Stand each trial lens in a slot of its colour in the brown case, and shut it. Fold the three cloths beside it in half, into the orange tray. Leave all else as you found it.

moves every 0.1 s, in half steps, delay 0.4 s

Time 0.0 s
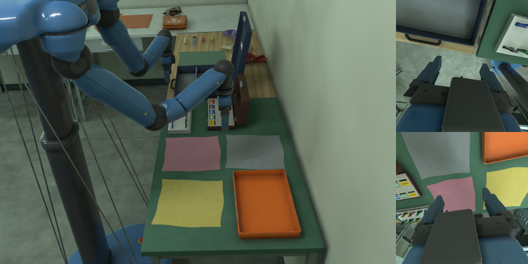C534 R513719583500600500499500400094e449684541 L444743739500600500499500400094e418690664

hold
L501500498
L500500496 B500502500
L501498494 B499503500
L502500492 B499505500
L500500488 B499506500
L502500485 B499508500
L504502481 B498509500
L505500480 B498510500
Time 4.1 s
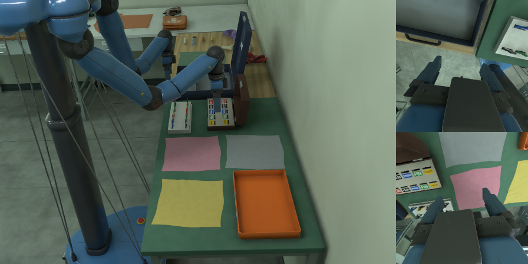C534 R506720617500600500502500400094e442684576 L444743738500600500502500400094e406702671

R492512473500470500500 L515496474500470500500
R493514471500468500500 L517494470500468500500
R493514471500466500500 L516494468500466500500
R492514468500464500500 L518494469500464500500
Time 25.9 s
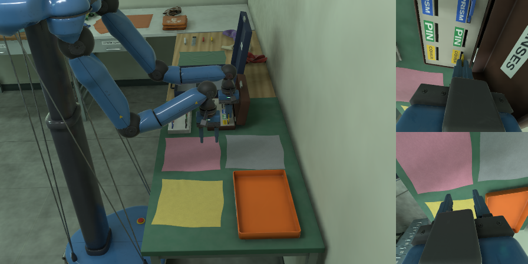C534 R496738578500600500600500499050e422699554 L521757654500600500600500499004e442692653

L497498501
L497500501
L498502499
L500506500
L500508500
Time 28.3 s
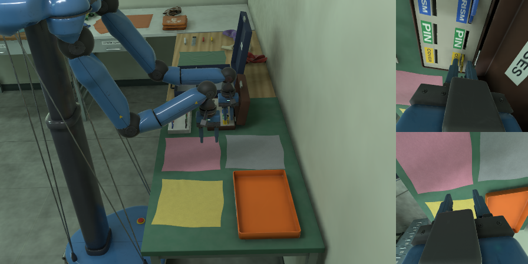C534 R496738578500600500600500499050e422699554 L521760654500600500600500499020e441692653

L498482499
L500472500
L497464501
L490458506
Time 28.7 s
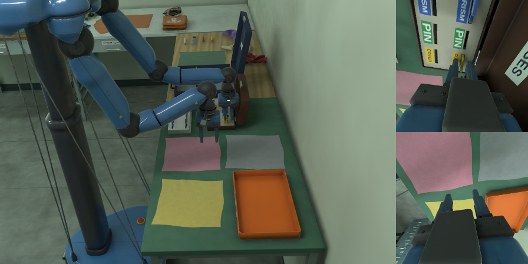C534 R496738578500600500600500499050e422699554 L521760654500600500600500499020e441692653

L478458511
L458472518
L441486524
L432496528
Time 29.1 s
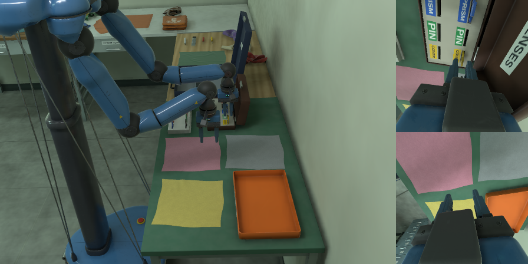C534 R496738578500600501600500499050e422699554 L520753654500600500600500499020e441692653

L429500529
L430500527
L432500528
L432502528
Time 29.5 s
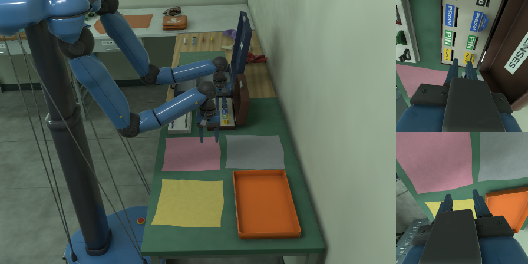C534 R496738578500600501600500499050e422699554 L510748659500600500600500499020e432697654

L431502530
L431500530
L432500528
L432504528
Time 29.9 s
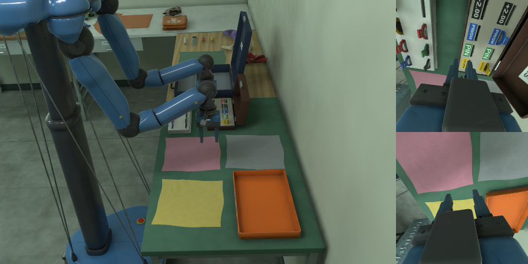C534 R496738578500600501600500499050e422699554 L494748665500600500600500499020e418701655

L435510526
L453526519
L473540512
L488542505
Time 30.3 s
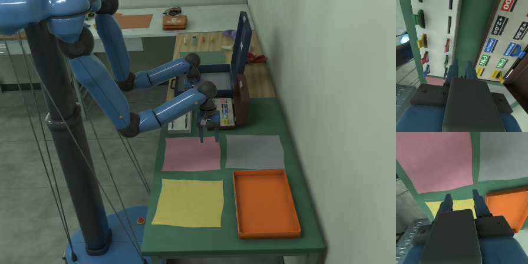C534 R496738578500600501600500499050e422699554 L479748671500600500600500499020e404704655

L497538501
L500530500
L500520500
L500508500
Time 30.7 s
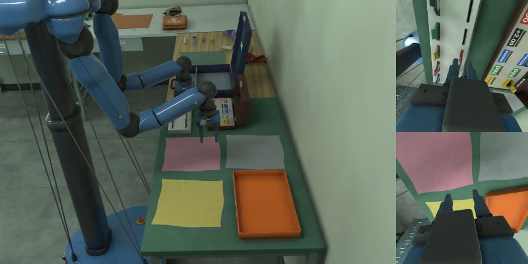C534 R496738578500600501600500499050e422699554 L470755675500600500600500499020e394704653

hold
hold
L500500500500500500497
hold
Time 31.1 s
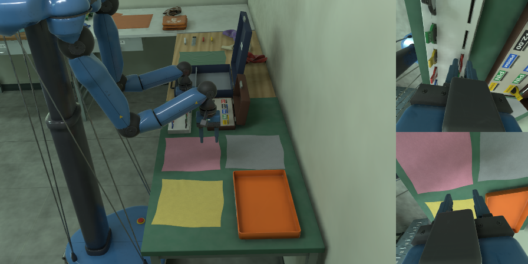C534 R496738578500600500600500499050e422699554 L470760675500600500600500499020e393704652

hold
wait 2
L498500499500500500497
hold
L500498500500500500497
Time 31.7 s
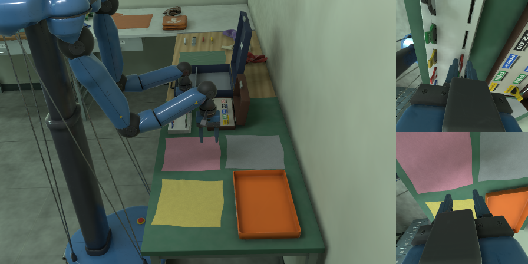C534 R496738578500600500600500499050e422699554 L470761675500600500600500499017e393704652

hold
L500500500500500500497
hold
L500500500500500500497
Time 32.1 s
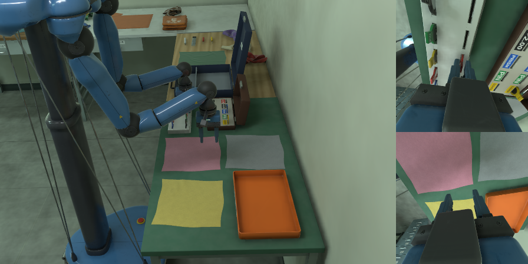C534 R496738578500600500600500499050e422699554 L470761675500600500600500499011e393704652

hold
hold
hold
hold
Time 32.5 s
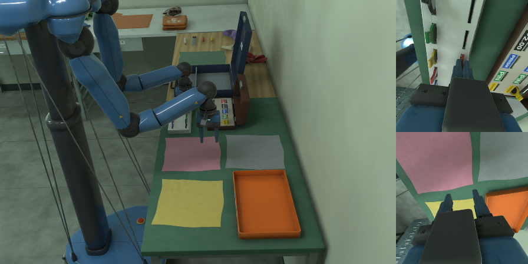C534 R496738578500600500600500499050e422699554 L470761675500600500600500499004e393704652

L500490500500500500506
L500480500
L500472500
L502462501
L507454504
L517450510
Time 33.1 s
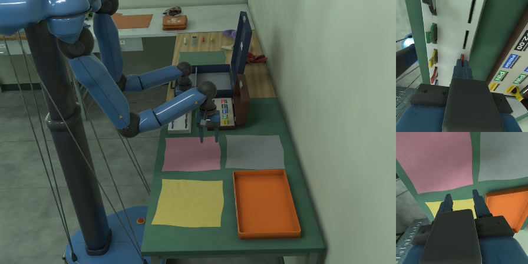C534 R496738578500600500600500499050e422699554 L470760675500600500600500499004e393704652

L536462522
L553478532
L562492537
L564498538
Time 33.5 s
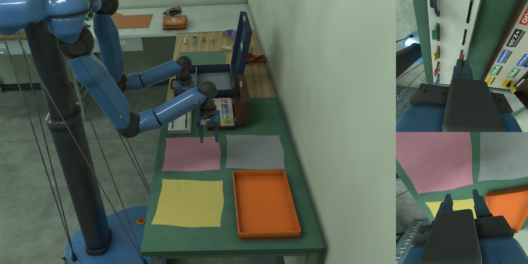C534 R496738578500600501600500499050e422699554 L470752675500600500600500499004e395704653

L564498538
L564498538
L564498538
L564498538
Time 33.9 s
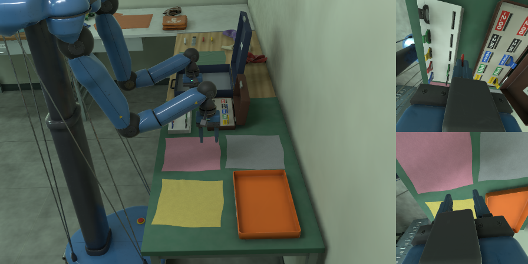C534 R496738578500600501600500499050e422699554 L481746682499600500600501499004e407703657

L564498538
L564498538
L564500538
L562500537
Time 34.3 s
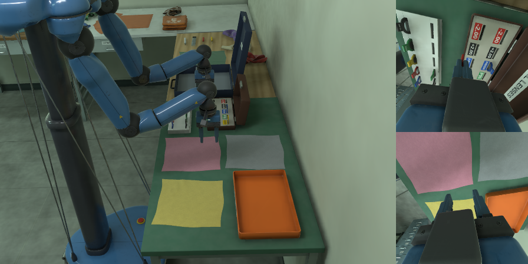C534 R496738578500600501600500499050e422699554 L495746690499600500600501499004e422700663

L557500534
L550504530
L533518519
L517528510
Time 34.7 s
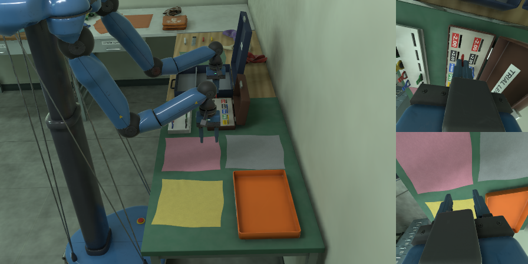C534 R496738578500600500600500499050e422699554 L510746699499600500600501499004e436693669

L505526503
L500520500
L498510499
hold
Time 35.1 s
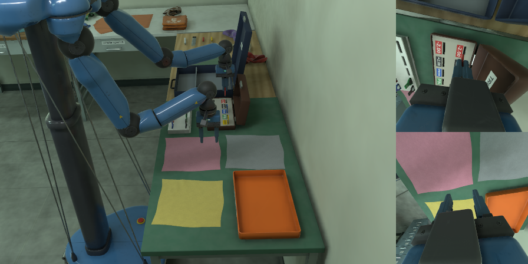C534 R496738578500600500600500499050e422699554 L520748705499600500600501499004e447685675

hold
hold
hold
L500502500
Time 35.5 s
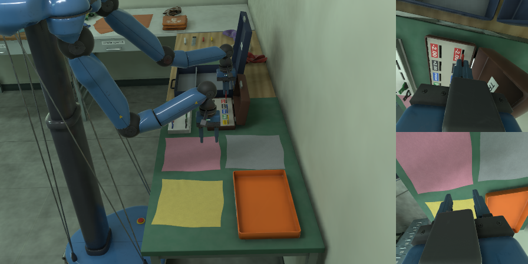C534 R496738578500600500600500499050e422699554 L521753706500600500600500499004e448684675

L500506500
L500508500
L500510500
L500510500
L500508500
L500510500
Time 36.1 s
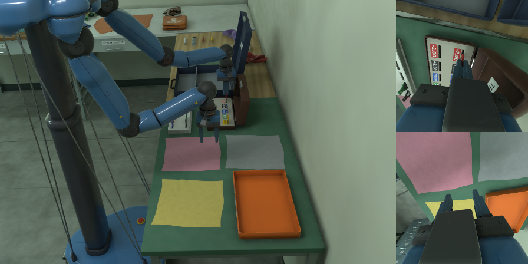C534 R496738578500600500600500499050e422699554 L521754706500600500600500499004e448684675

L500510500
L500510500
L498510499
L500510500
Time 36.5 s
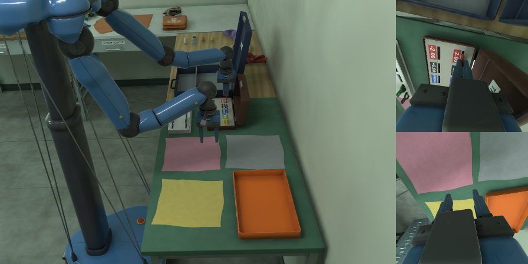C534 R496738578500600500600500499050e422699554 L521756706500600500600500499004e449683675

L500510500
L500506500
L498504499
hold
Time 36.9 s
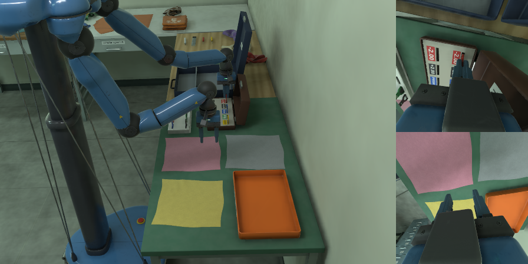C534 R496738578500600500600500499050e422699554 L521758706500600500600500499004e449683676

hold
L500500500
hold
hold
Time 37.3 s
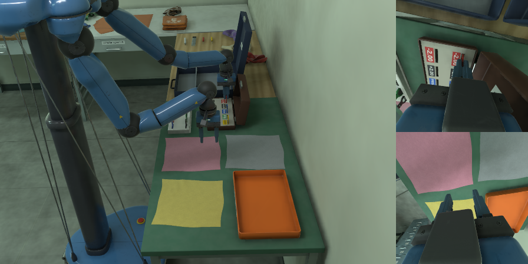C534 R496738578500600500600500499050e422699554 L521760706500600500600500499004e450682676

L500498500501500498516
hold
hold
hold
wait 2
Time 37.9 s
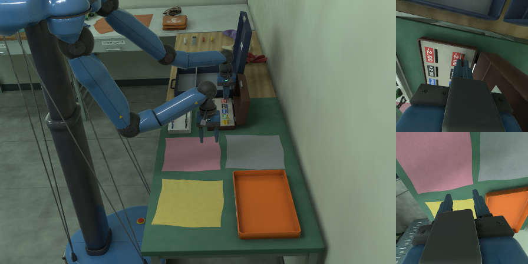C534 R496738578500600500600500499050e422699554 L521760706500600500600500499004e450683676

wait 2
L500492500
L498484499
L498476499
L498468499
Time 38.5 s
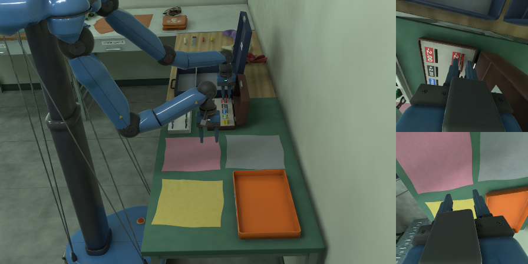C534 R496738578500600500600500499050e422699554 L521760706500600500600500499020e449683676

L495460497
L487458490
L471468477
L458482465
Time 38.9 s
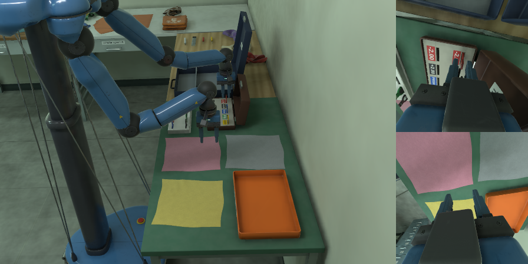C534 R496738578500600500600500499050e422699554 L521757706500600501600500499020e448684675

L446494456499500502500
L442498452
L443500450
L442502452
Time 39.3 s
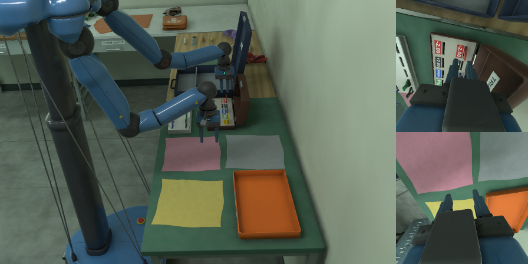C534 R497738578500600500600500499050e422699554 L518749703501600501600499499020e444688673

L442502452
L442500452
L442500452
L442502452
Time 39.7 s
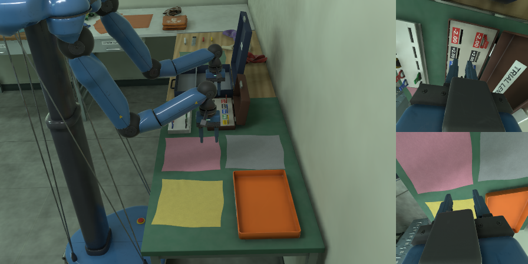C534 R496738578500600500600500499050e422699554 L506748693500600500600500499020e431696666

L442502452
L442500452
L442500452
L442502452
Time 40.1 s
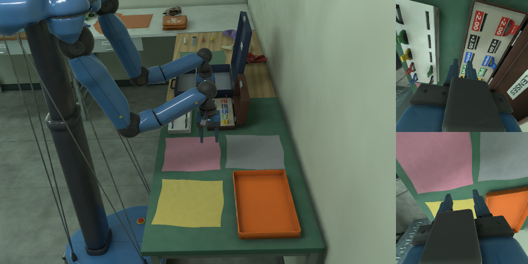C534 R496738578500600500600500499050e423699554 L493748682500600500600500499020e417701659

L446506456
L452514462
L469528474
L484540487
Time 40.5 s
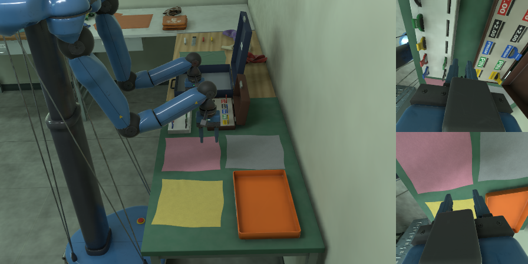C534 R496738578500600500600500499050e422699554 L480748671500600500600500499020e403704655

L494542494
L498534499
L500526500
L500518500
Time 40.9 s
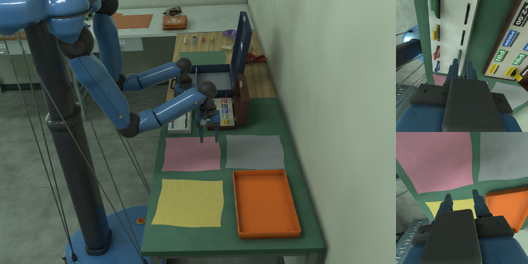C534 R496738578500600501600500499050e422699554 L470751663500600500600500499020e392704652

L500508500
hold
hold
L500500500500500500497
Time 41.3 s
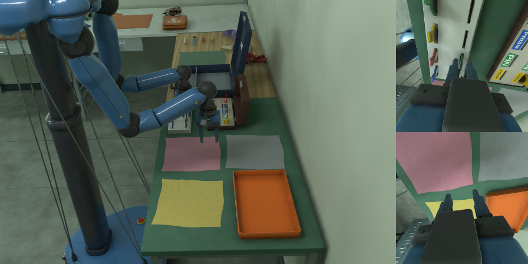C534 R496738578500600500600500499050e422699554 L470759662500600500600500499020e391704652

hold
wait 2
L498498499500500500497
hold
L500500500500500500497
